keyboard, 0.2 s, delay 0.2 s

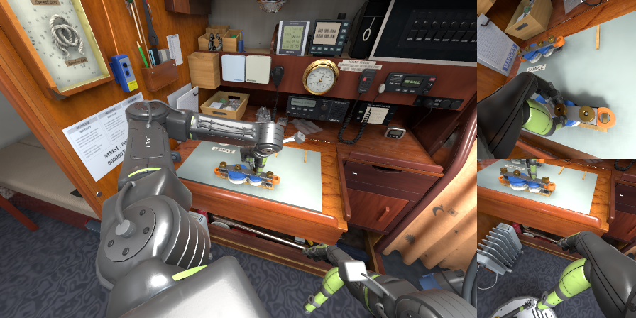R 155 464 166, -51 86 5, 29 12 95, 96, tips 15 -12 123, 21 106 124, 4 106 125, -13 107 122, -28 104 102. L 64 453 511, 0 100 0, 28 0 -96, 17, tips 15 -29 124, 23 -62 125, 6 -61 125, -10 -43 56, -22 -42 51. Base. Head 59 38. Camera 527, 0 62 78, 100 0 0

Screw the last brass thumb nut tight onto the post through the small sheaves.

L> thumb 0 13 3 index 1 -8 2 middle 0 -7 2
